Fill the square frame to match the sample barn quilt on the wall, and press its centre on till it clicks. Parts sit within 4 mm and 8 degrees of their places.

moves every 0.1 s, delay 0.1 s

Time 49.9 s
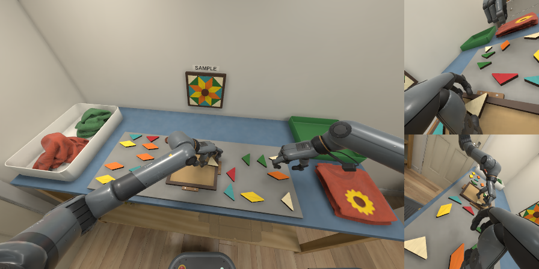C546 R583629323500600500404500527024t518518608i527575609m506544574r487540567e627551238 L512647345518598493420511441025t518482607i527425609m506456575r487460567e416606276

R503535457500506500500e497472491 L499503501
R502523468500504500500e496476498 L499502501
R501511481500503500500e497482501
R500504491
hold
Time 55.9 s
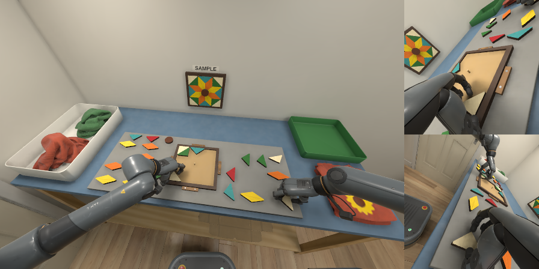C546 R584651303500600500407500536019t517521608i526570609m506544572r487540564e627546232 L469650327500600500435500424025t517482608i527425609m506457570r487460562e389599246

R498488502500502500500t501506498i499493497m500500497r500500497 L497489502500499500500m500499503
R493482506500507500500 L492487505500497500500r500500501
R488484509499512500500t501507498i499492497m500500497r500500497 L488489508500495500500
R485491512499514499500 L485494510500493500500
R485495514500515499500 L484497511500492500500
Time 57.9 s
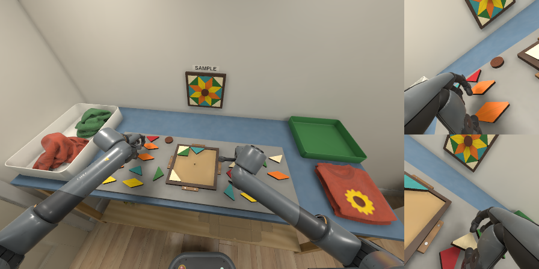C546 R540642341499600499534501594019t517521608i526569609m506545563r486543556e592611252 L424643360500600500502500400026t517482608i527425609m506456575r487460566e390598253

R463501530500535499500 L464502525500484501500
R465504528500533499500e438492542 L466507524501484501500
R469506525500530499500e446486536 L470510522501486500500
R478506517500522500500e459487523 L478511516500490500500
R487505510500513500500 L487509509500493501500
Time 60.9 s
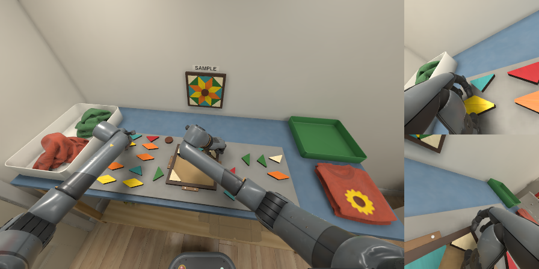C546 R518649360500600500591500542025t517517609i526573609m506544565r487542558e551609279 L402652377500600500538500407019t517478608i526429608m506456572r487460564e397600265

R500498500m500500506r500499506 L500499499m500500497
R500495500m500500505r500500504 L500495499m500500497r500500497
R502491500500499500500i500499500r500500502 L502490500500501500500m500500497r500500497
R508488499500496500500r500500502 L510485498500504500500
R517488497500493500500 L520482496500507500500m500500497r500499498
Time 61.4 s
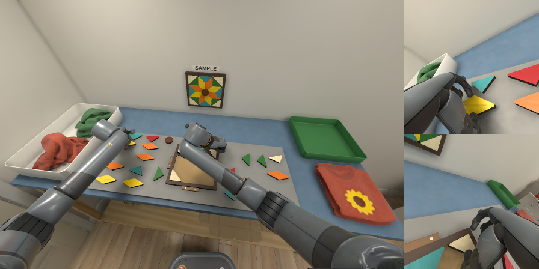C546 R518647360500600500590500543025t517517608i527575609m506543574r487541566e551609279 L403649377500600500536500407019t517478608i526429609m506456567r487460559e397599265

R532491495500487500500 L536485492500513500500
R545496495499481500500 L550491489500518500500
R552499494499478500500e559503476 L558496488500521500500m500499498r500499499e499501497
R553500493500477501500e561498472 L561499488500523500500e500501500
R554501493500477501500e558493468 L561500487499523499500e503502503
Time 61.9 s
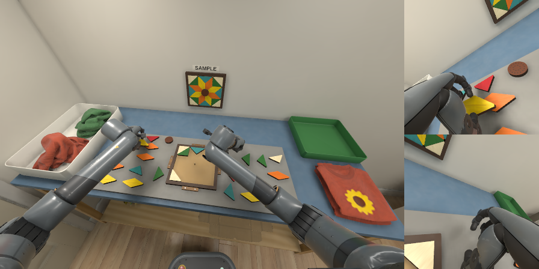C546 R540643357500600500572500570025t517517608i526575609m506543574r487541567e572612271 L427643371499600500506500400019t517478608i526429609m506455564r487459557e395599262

R554501493500477500500e554488466 L562500487499523499500r500499499e506502506
R554500493500477500500e550482466 L562500488500523499500
R554501493499477501500e546477466 L561500487500522499500
R554501493499477501500e542473467 L561499487500522500500
R553502493500478500500e538469470 L561500487500523500500
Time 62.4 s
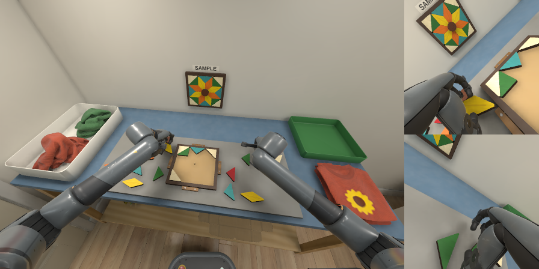C546 R570643353500600499534501594025t517517608i526575609m506543574r487541567e602604252 L461643363500600500463500407020t517478608i526429609m506455563r486457556e399601266

R551505494500479500500 L558502488500522499500
R547508494500481501500 L552503490499519499500
R534509496501486501500 L537503493499513500500
R521507498501492500500 L522503495500508499500
R509504499500496500500 L509502498500504499500
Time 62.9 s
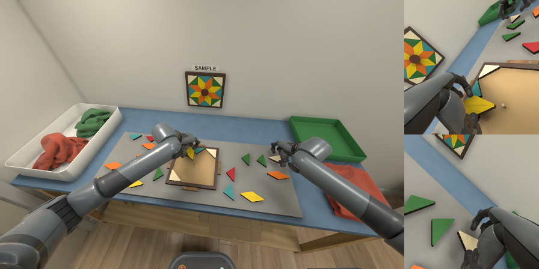C546 R593647349500600500500500600025t517517608i526575609m506543574r487541567e617588239 L488644357499600500434499425020t517478608i526429609m506455563r486457556e408602275

hold
hold
L500500499
L500501499
R499501501 L499504499500501500500
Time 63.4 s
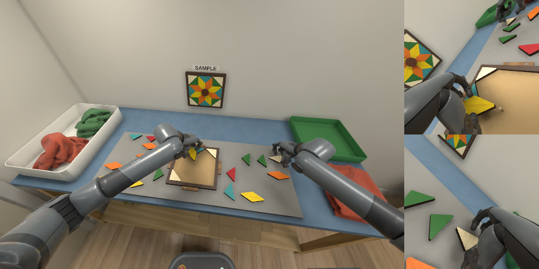C546 R595647349500600500498500600025t517517608i526575609m506543574r487541567e618587239 L489645356500600500433500426020t517478608i526429609m506455563r486457556e409602276

R499502502 L498507499t500493498i500505499
R499505501 L499507500500501500500
R500507500 L500505500
R500506500 L501504500
R500503500 L500504500
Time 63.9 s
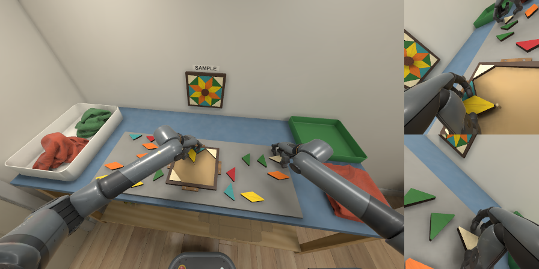C546 R594649350500600500498500600025t517517608i526575609m506543574r487541567e617588239 L489648356500600500432500427019t516477608i526429609m506455563r486457556e409602275

R500501500 L499502502
L499500503
hold
hold
Rt500501500i500499500 Li500506498
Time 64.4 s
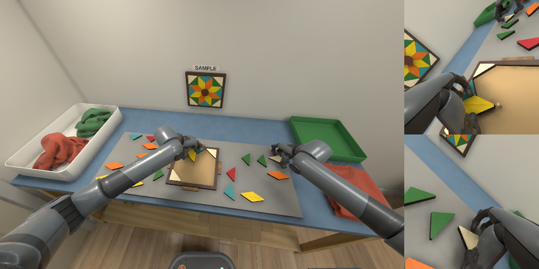C546 R594650350500600500498500600025t517517608i526575609m506543574r487541567e617588239 L489649357500600500432500427019t516477608i526429609m506455563r486457556e409602276

Rt500506500i500495500 L500500500t501497499i500503499
Rt500511500 Lt500501500i500499500
Ri500495500
Rt500499500i500499500 Lt500502500i500498500
Ri500496498r500500499 Lt500504500i500496500m500501503r500501503
Rt501500498i500494497m500500497r500500497 Lt500504500i500497500m500501507r500501505
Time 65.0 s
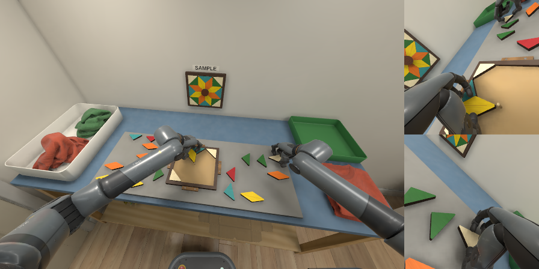C546 R594650350500600500498500600018t517523608i526571610m506543574r487541567e617588239 L489649357500600500432500427020t517478608i526428609m506455563r486457556e409602276

Rt501504498i500494497 Lm500502507r500500506
Rm500500497r500500497 Lm500501507r500501506
R500497500t501506498i500493498m500500497r500500497 L500497500t501501500m500500505r500501505
R500493500m500500497r500500497 L500493500r500501504
R495487498m500500497r500500497 L495490501500499500500m500499502
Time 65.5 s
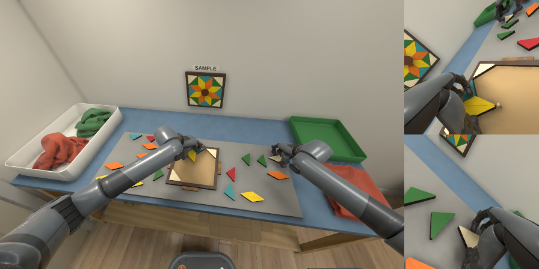C546 R594650350500600500498500600019t517521608i526570609m506543571r487541563e617588239 L489648357500600500432500427025t517482608i527425609m506457573r487459564e409602276

R487482495500499500500m500500497r500500497 L487488504500496500500
R474483491500496500500 L474490509500492500500
R459488486500493500500m500500497r500501497 L459493515500488500500
R448494482500492500500 L449497519500485500500
R443498480500491500500 L444499520500484500500
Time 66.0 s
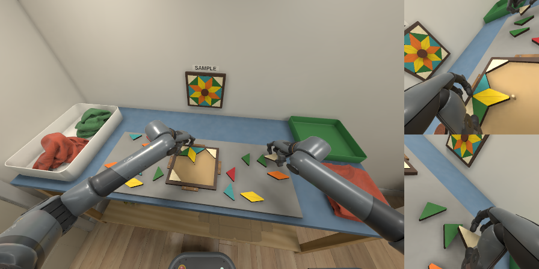C546 R583642346500600500492500600018t517522608i526570609m506543567r487541559e617587238 L478643362500600500441500420026t518482608i527425609m506456575r487459566e405600274

R441499479500491500500m500501498r500501499 L443500521500483500500
R442499479500491500500 L443500521500483500500
R442500479499491501500 L443500521501483500500
R442500480499491501500 L444500521501483500500
R442499480500491500500e483517514 L443500521500483501500
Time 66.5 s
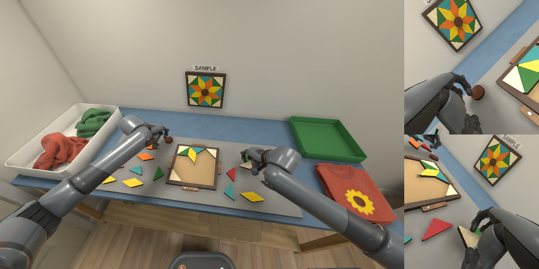C546 R551642335500600500475500597019t517522608i526570609m506544564r486542557e612596240 L446643374501600500469500405026t518482608i527425609m506456575r487459566e398597270

R441499479500491500500e480517516 L443500521500484501500
R443502480500491500500e477519515 L446503520500484500500
R446506481500491501500e475519514 L448509519500484500500
R457508485500493501500 L459512515501487501500
R472508490500495500500 L473511511501492501500
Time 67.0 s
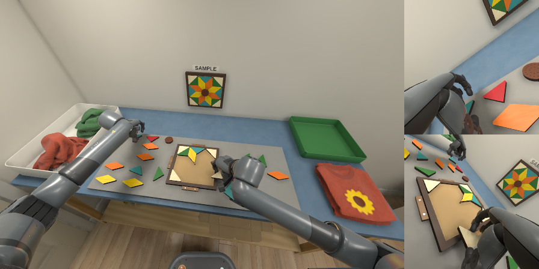C546 R519643325500600500459500591019t517522608i526570609m506544564r486542557e600607248 L416645386501600499500499400026t518482608i527425609m506456575r487459566e398594274

R486505494 L487507505500496501500
R496502498 L496502502
R500500500500500501500
hold
hold
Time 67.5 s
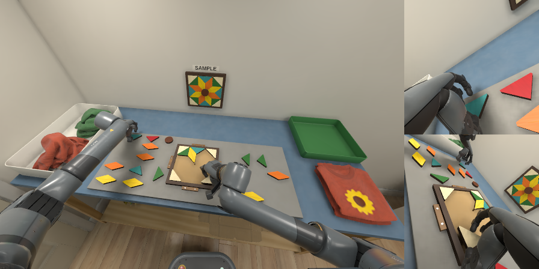C546 R510646322500600500455500590019t517522608i526570609m506544564r486542557e595609250 L408648389500600500508500400026t518482608i527425609m506456575r487459566e399594276

R500500500500501500500 L500502499
R500502500500503500500 L500503500
R500503500 L500505500
R500504500 L500507500
R500505501 L500507500
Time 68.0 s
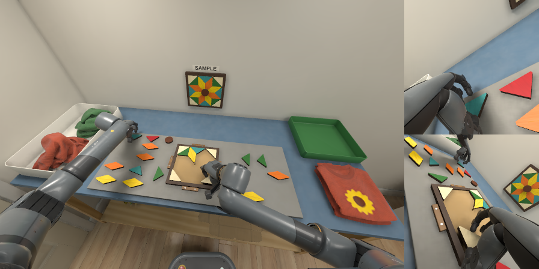C546 R511646322500600500458500591019t517522608i526570609m506544564r486542557e595610249 L408650389500600500508500400026t518482608i527425609m506456575r487459566e400595276

R500506500 L500504500
R501505499 L500502500
R502503498
hold
hold
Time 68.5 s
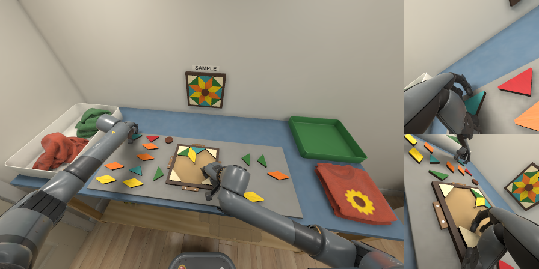C546 R511649322500600500458500591019t517522608i526570609m506544564r486542557e595610249 L408652389500600500508500400026t518482608i527425609m506456575r487459566e401595276

Lt500499500i500501500
Rt501502499i500497499 Lt500494500i500507500
Rt500499500i500501500 Lt500492500i500506500
Lt500497499i500503499m500500499
Rt500498500i500502500 Lt500497499i500502498m500500497r500500497
Rt500496500i500505500m500499503r500499502
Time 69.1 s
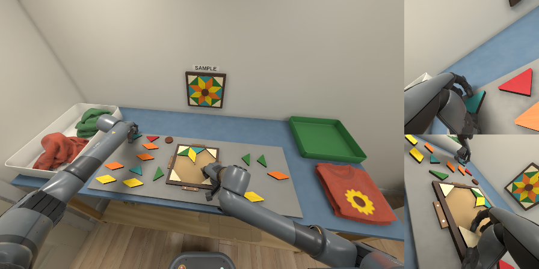C546 R511649322500600500458500591020t517521607i526571609m506544564r486542557e595610249 L408652389500600500508500400019t517478608i526429610m506456574r487459566e400595276

Rt500497500m500500506r500499505 Li500503499m500500497r500500497
Rm500499507r500498506 Lt501496499i500504499m500500497r500500497
Rm500500506r500499506 Lt501495499i500505499m500500497r500500497
R500497500m500500505r500499505 L500498500t501494499i500506499m500500497
R500493500m500500504 L501493500m500500497r500500497
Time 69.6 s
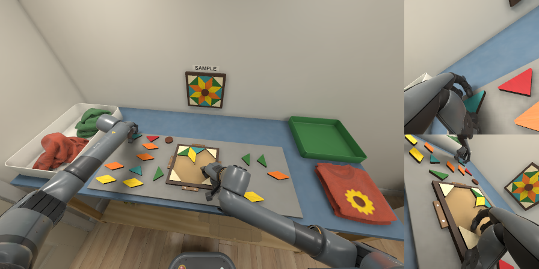C546 R511649322500600500458500591025t517518608i527575609m506543571r487540563e595610248 L408652389500600500508500400019t517478607i526429609m506456570r487459562e400595276

R503489501500499500500r500500502 L505487498500502499500t501493498i500506498m500500497
R508487503500498500500r500500501 L512482494500505499500i500507497m500500497r500499497
R515489507500494500500i500499500 L525483489500511500500e489496491
R523493511500490500500 L540487483501518500500m500499498e489497489
R529497513500488500500 L549494478500522500500m500499498r500499499e492500489
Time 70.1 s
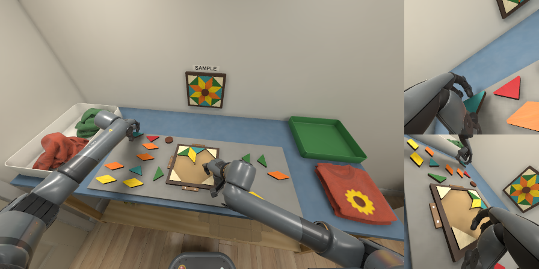C546 R515643324500600500454500589025t517518608i527575609m506543575r487540566e599607250 L414645387500600500499500400019t517478608i526429609m506456565r487458558e397593274

R533499515499487500500 L555498476499524500500e496501492
R534500516499487500500 L556500476499525500500e498501496
R533501516500487501500 L556500476500526500500e500500499
R533501515500486501500 L557500476500526500500e502500502
R533500515500486500500 L557500476500525499500
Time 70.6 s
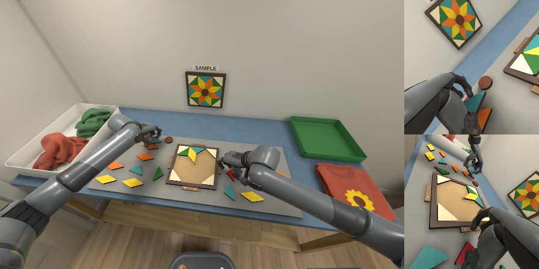C546 R532643331500600500433500574024t517518608i526575609m506543575r487540566e613592251 L443643373500600501455500411019t517478608i526430609m506455563r486458557e395594270

R533500516500487500500 L557500476499526499500
R533500516499487500500 L557500475499526500500
R533500516499486500500 L557500476500525500500
R533500516500486500500 L557500476500525499500
R533500515500487500500 L557499476499525499500
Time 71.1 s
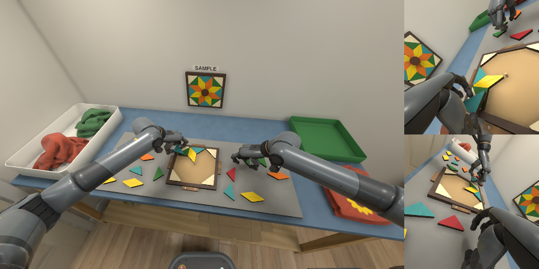C546 R551643340500600500416500554024t517518608i526574609m506543575r487540566e619577256 L474643359499600501419500442019t517478608i526430609m506455563r486457557e399595275

R533500515499486500500 L556500475499525500500
R531503515499486500500 L554502476500524500500
R529507514500487500500 L552504478500523499500
R524509511500490500500 L542505482499519499500
R515509508500493500500 L527505488499512500500
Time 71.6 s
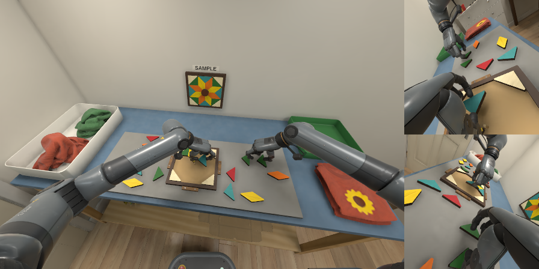C546 R568644348500600500405500531024t517518608i526574609m506543575r487540566e618576261 L504644345500600501401500485019t517478608i526430609m506455563r486457557e413596285

R508506504 L514504493500506500500
R502502501500499500500
hold
hold
hold
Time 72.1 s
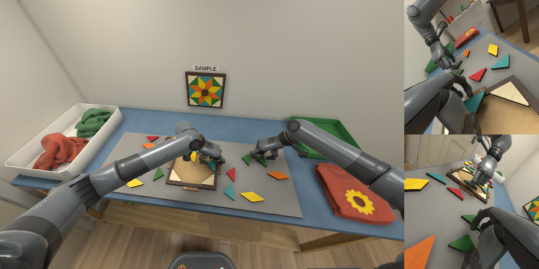C546 R573647350500600500403500525024t517518608i526574609m506543575r487540566e616577264 L512646341500600500400500497019t517478608i526430609m506455563r486457557e418596288

R500502499 L499502501
R499504499 L498503501500499500500
R499506499 L498504500
R500507499 L499505500
R500506500 L500506500
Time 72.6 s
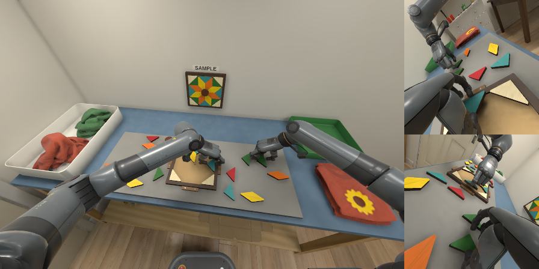C546 R573648350500600500403500525024t517518608i526574609m506543575r487540566e616578264 L511647341500600500400500496019t517478608i526430609m506455563r486457557e418597288

R500503500 L501505500
R500501500 L501503500
L501501500
hold
hold
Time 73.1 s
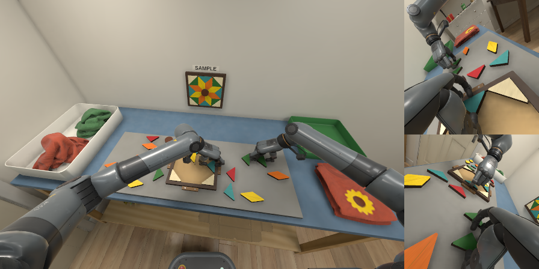C546 R573650350500600500403500525024t517518608i526574609m506543575r487540566e615579264 L512649341500600500400500496019t517478608i526430609m506455563r486457557e418597287

Rt501503500i500497500 Lt501495498i500505498
Rt500508500i499495500 Lt500498500i500502500
Rt500510500i499495500 Lt500501500i500499500
Rt500503500i500495500 Lt500502500i500498500
Rt501497499i500498499 Lt500503500i500497500
Rt501500499i500496498m500500499r500500499 Lt500504500i500496500m500501504r500501503
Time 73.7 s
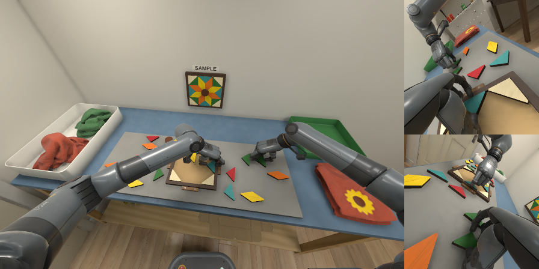C546 R573650350500600500403500525018t517523608i526571610m506543575r487540566e615579264 L512649342500600500400500496021t517479608i526428609m506455563r486457557e418597288

Rt501503498i500495497m500500497r500500497 Lm500500506r500502506
Rt500505499 Lm500500506r500502507
R500499500t500507498i499494498m500500497r500500497 Lm500500506r500501506
R500496500m500500497r500500497 L500496500m500501505r500500504
R499491500m500500497 L499491500m500501505
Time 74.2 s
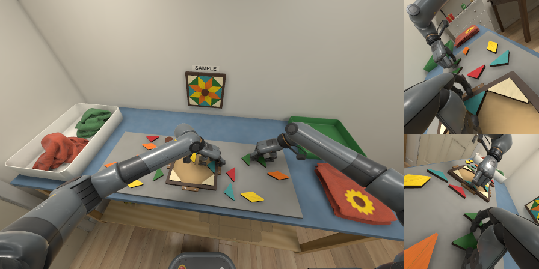C546 R573650350500600500403500525018t517522608i526570609m506543571r487540563e615579264 L512649341500600500400500496026t517482608i527425609m506456571r487460565e418597287

R494485500500498499500m500500497r500500497 L492488502500497500500
R486481501500496499500 L483488506500494500500r500500501
R474485502500492500500m500500497r500501497 L468491512500488500500
R463491503500489500500 L456494517500483500500
R457496504500487500500 L448498520499480500500
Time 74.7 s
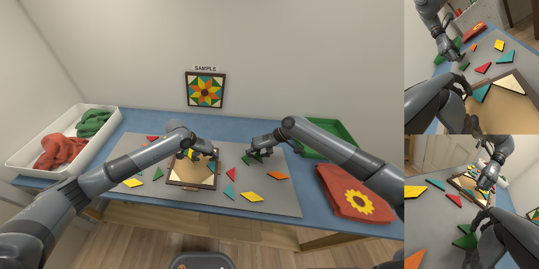C546 R564643351500600500401500516018t517522608i526570609m506544567r487541559e614577267 L501643346500600500402500482025t517482608i527425609m506456575r487460567e412596286

R454498505500486500500m500501498r500501498 L445500521500479500500
R454499504500487500500e478506526 L444500521500479500500
R454499504500487500500e476505526 L445500521500479500500
R454500504500486500500e472506526 L445500521500478500500
R454500504500486500500e470505525 L444500521500478500500
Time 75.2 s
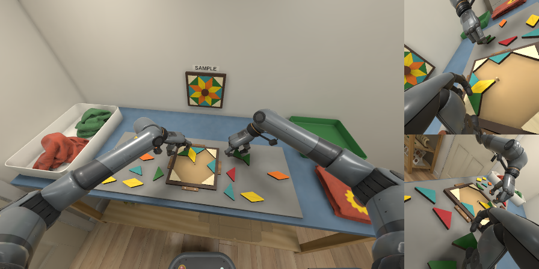C546 R539642354501600500400500490019t517522608i526570609m506545564r487542556e603581280 L471643358501600500417500445025t517482608i527425609m506456575r487460567e399594275

R454500504500486500500e468503524 L444500521500479501500
R455500504500487500500e465502523 L445502521500479501500
R457503504501487501500e464501521 L448505520501480500500
R460505503501488501500 L452510518501482500500
R470506502500492500500 L465511513500486501500
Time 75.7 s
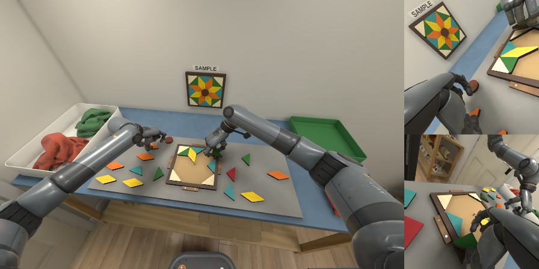C546 R514643356500600500406500465019t517522608i526570609m506545564r487542556e585583294 L442645370501600500445501417025t517482608i527425609m506456575r487460567e392592269

R482505502500495500500 L479510508500491501500
R493503501 L491506504
hold
hold
L501500499500500500500
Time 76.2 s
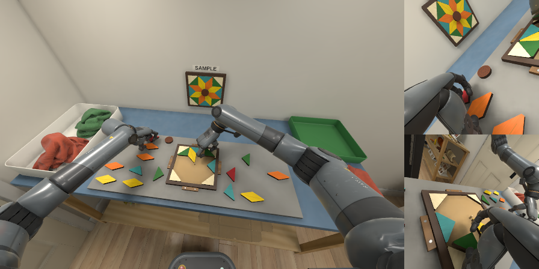C546 R507645357500600500409500458019t517522608i526570609m506545564r487542556e575583298 L433648374500600500454500411025t517482608i527425609m506456575r487460567e392592268

R500500500
R500502499500499500500 L500501500
R501504498500498500500 L501503499
R501505498 L501506499
R501504499 L500507500
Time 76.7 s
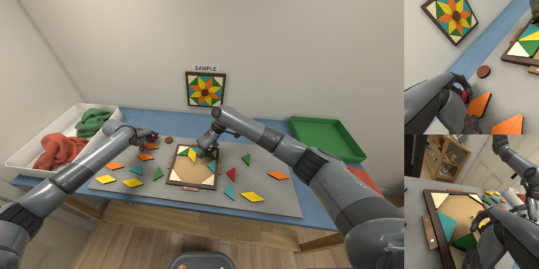C546 R507646356500600500410500457019t517522608i526570609m506545564r487542556e575584298 L433649373500600500455500411025t517482608i527425609m506456575r487460567e393593268

R500504500 L500506500
R500504500 L500503500
R501502500
R501501500 L500500500
hold
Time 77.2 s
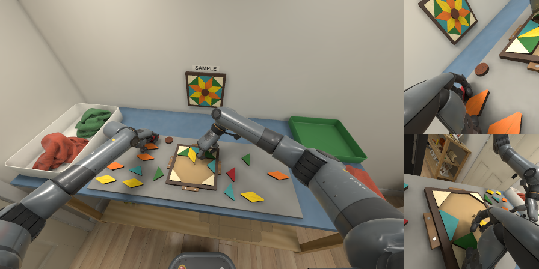C546 R508648356500600500410500457019t517522608i526570609m506545564r487542556e575585298 L433652373500600500454500411025t517482608i527425609m506456575r487460567e393594268

R500500500
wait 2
Rt501504499i499495499m500500499r500501500 Lt500496500i500504500
Rt500501500i500499500m500500499r500501500 Lt500490500i499510500
Rt500499500i500501500m500500501r500499500 Lt500498499i500502499
Rt500498500i500502500m500500501r500499500 Lt501497499i500503498m500500498r500500498
Rt500497500i500503500 Lm500500497r500500497
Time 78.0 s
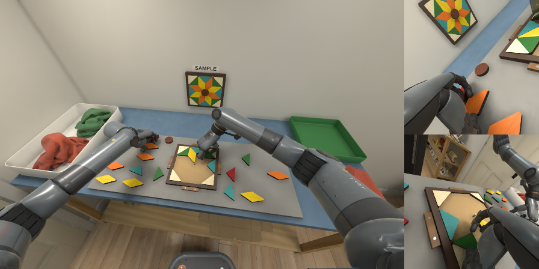C546 R508648357500600500410500457019t517522608i526570609m506545564r486542556e575585298 L433652373500600500455500411019t517478608i526430610m506456575r487460567e393594268

Rt500496500i500504500m500499504r500499504 Lt501497499i500503499
Rm500500506r500499505 Lt500495499i500504499m500500497r500500497
Rm500500506r500499508 Lt500494499i500505499m500500497r500500497
R500498500t501500500m500500506 L500499500m500500497
R500495500r500500505 L500495500t500493499i499506499m500500497r500500497
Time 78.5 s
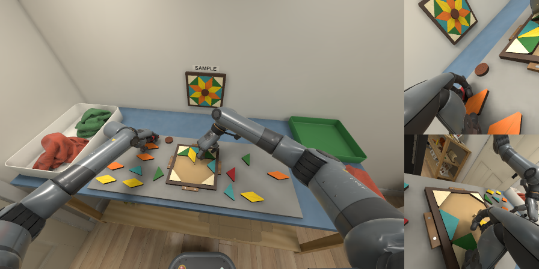C546 R508648357500600500410500457025t516517608i526575609m506544570r487540562e575585298 L433652373500600500455500411019t517478607i526429608m506456571r487459562e393594268

R502491500m500500503 L502489499500501500500m500500497
R506488500500503500500 L508483498500506500500
R512489499500506500500m500500501 L517482496500513500500i499507497m500500497r500499498
R521493498500511500500 L530486493500522500500
R528496498500515500500 L540492490500530500500
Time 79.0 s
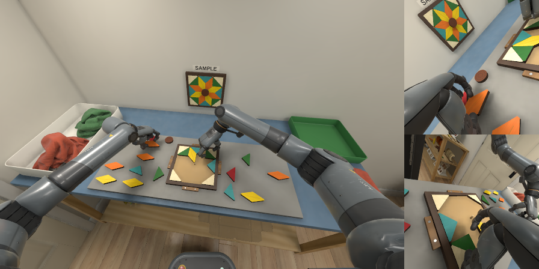C546 R510643356500600500408500461025t517518608i527575609m506544574r487540566e580584297 L437645372500600500446500416019t517478608i526429609m506456566r487459559e392591269

R531498499500517500500 L546496488500535500500m500499498r500499498
R533500498500518500500 L548499488499537500500
R533500498500519500500e532497478 L548499488499538499500
R533500498500518500500 L548499488500538499500
R533500498500518500500 L548500488500537499500
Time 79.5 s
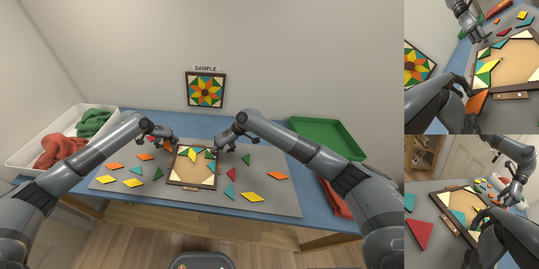C546 R527642355501600500400501493025t517518608i527575609m506544575r487540566e597584285 L461643366500600500406500466019t517478608i526429609m506455564r486458557e399589281

R533501498500518500500 L548500488499537500500
R533501498500518500500 L549499488499537500500
R533502498500518500500 L548500488500536500500
R531506498500517500500 L545502488500535500500
R527510498500515500500 L539503490500531499500
